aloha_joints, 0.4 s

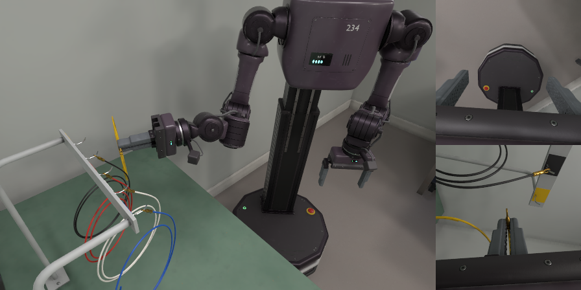R joints 4 10 6 111 65 -21 55, 485 -548 328, 41 -91 -2, 24 9 97, 5. L joints -3 2 -31 119 -1 -115 32, 357 47 119, 0 0 -100, 0 -100 0, 110. Torso joints 793. Camera 1001 -313 741, -79 -3 -61, -5 100 2
[-0.061, 0.029, -0.547, 2.079, -0.016, -2.006, 0.561, 1.00, 0.075, 0.169, 0.099, 1.943, 1.139, -0.375, 0.968, 0.04, 0.793]

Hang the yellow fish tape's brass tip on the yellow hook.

[-0.062, 0.030, -0.551, 2.084, -0.016, -2.009, 0.564, 1.00, 0.491, -0.030, 0.254, 1.549, 1.226, 0.209, 1.192, 0.00, 0.793]
